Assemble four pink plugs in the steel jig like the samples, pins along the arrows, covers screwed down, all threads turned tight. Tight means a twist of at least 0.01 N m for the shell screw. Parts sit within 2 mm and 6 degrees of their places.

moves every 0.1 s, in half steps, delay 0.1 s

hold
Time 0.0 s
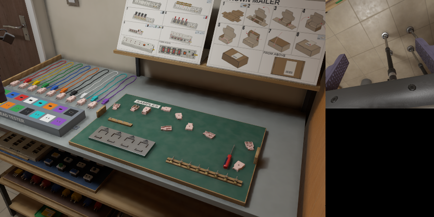C533 R380594423500600500579500439110e299559388

Re498512510
Re499532525
Re501548538
Re503540532
hold
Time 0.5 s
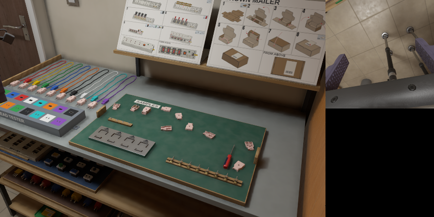C533 R379595423500600500579500439110e299564392

hold
hold
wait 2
B506496503
B515491507
B526484512
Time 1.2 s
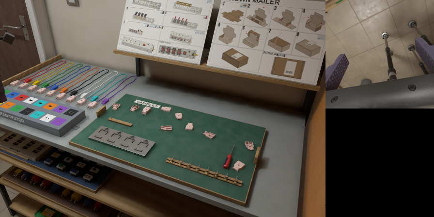C533 R380594423500600500579500439110e300567394

B536478515
B545473519
B552469523
B557466525
B560464527
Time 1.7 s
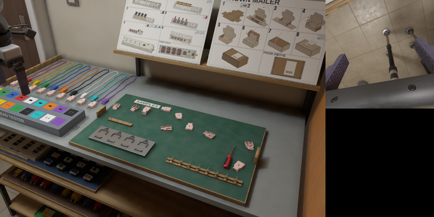C533 R393594434500600500583500444110e315567400

B561464527
B560464527
B558466525
B553469523
B546473520
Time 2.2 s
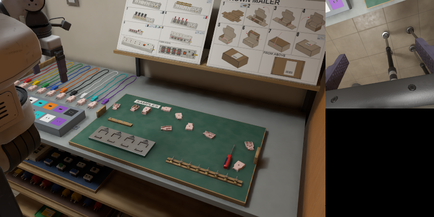C533 R413595452500600500588500452110e338567411

B538477517
B528482513
B518489509
hold
hold
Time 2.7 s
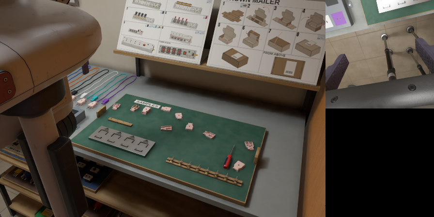C533 R424595464500600500590500457110e351567419

hold
hold
hold
hold
hold
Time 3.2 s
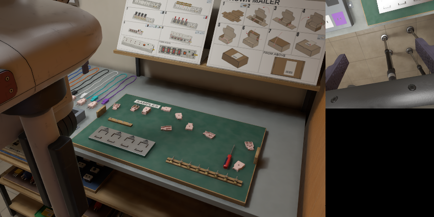C533 R423595464500600500590500457110e351567419

R509500500500496500460
R523502501500492500460
R546504501500486500460
R567508503500480500460
R590516505500472500460e547466561
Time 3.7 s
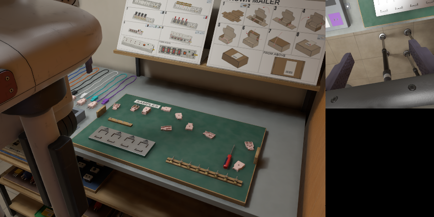C533 R429595465500600500593500463083e353564422

R609524506500468500464e560478586
R621532507500464500500e572496604
R625540507500462500500e584494601
R627548506500460500500e594508602
R628552508502460499500e602526605
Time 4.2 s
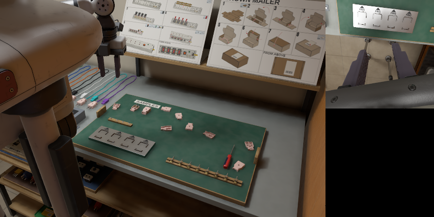C533 R458603466499600500600501492040e369559443

R628560508501460497500e606530596
R628566508501460497500e613538588
R628572508501460497500e617534572
R628576508501460497500e621528559
R629582510502460499500
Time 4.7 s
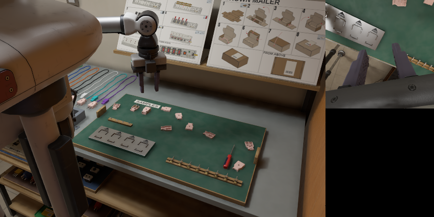C533 R490619468500600500596500527040e397566466

R628586508500460500500
R629592510499460498500
R629598510501460497500
R626600509501462497500
R621600507502464499500
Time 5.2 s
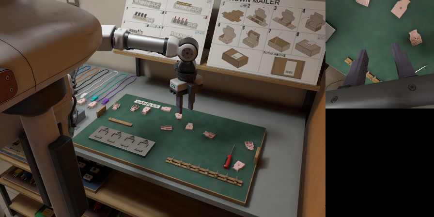C533 R522642470499600500582501558040e429573475

R604588509502468499500
R585574508501474497500
R557552506501482497500
R536534504501488497500
R516516505
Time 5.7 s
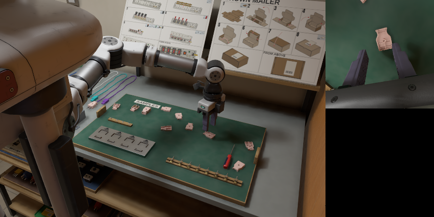C533 R544660471500600500567500575040e454584474

hold
R499500503500500500500
hold
hold
R501514502500502500500
R501526502
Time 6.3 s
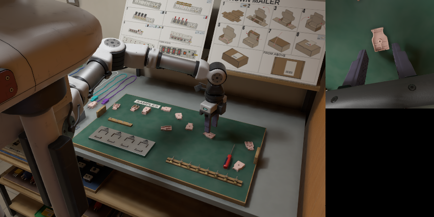C533 R545662472500600500565500576040e456586473

R501534502500502500500
R501530502500502500500
R500526500
R500518500
R500510500
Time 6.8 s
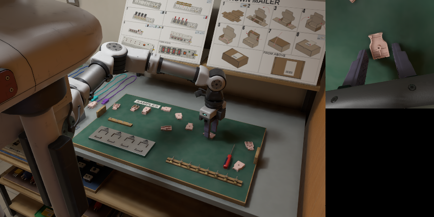C533 R545668472500600500567500575040e457590473

hold
hold
R502500499500500500484
hold
hold
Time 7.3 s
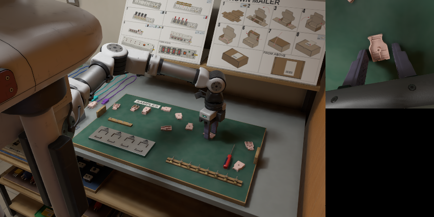C533 R545670472500600500567500575040e457590473

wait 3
R500500500500500500494
hold
hold
R500490500
R497480499
R488474499500494500500
R474472502500488500500
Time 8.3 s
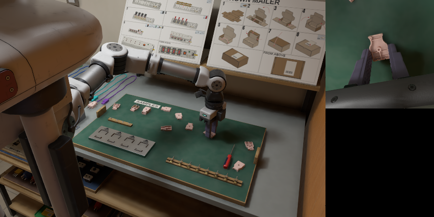C533 R545668472500600500567500575028e457589473

R450470503500476500500
R427470502500464500500
R397476502500450500500
R377482503498440501500
R364488503498432501500
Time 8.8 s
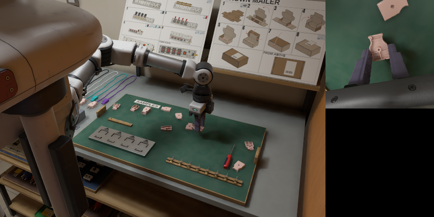C533 R531661472501600501546499589028e442582476

R360490503498430501500
R357494502498428501500
R355496503499428503500
R355502503499428503500
R355504503498428501500e369480447
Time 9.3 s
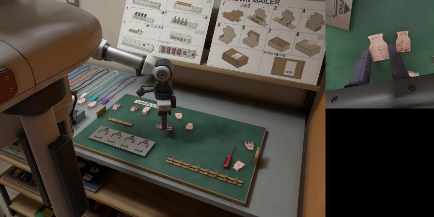C533 R496658473501600501488500599028e409573472

R357508502498428501500e370484437
R358508504498430501500e374490426
R362510504498432501500e375516421
R369510505500434500500e386520415
R388510502501442502500e412510422
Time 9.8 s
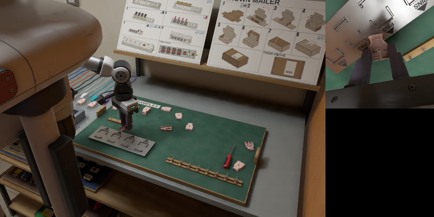C533 R460660474501600500432500574028e376571455

R409510502499454503500
R440512502499470503500
R462512501500482500500
R482508500500492500500
R493504499500496500500
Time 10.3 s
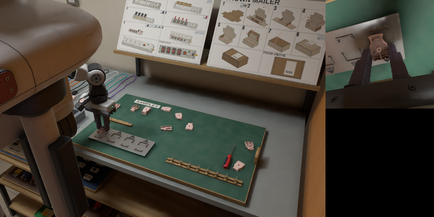C533 R439663474500600500411500545028e361572441

R500500500
hold
hold
R499506503
R499512503
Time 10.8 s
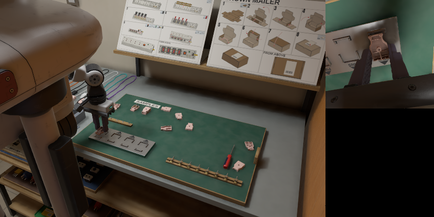C533 R439663474500600500410500543028e361572440

R499514503
R501512502
R501510502
hold
R500504500
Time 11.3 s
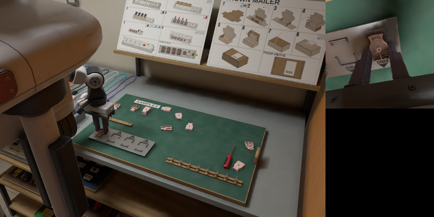C533 R438666475500600500410500544028e361574441

hold
hold
hold
R500500500500500500512
hold
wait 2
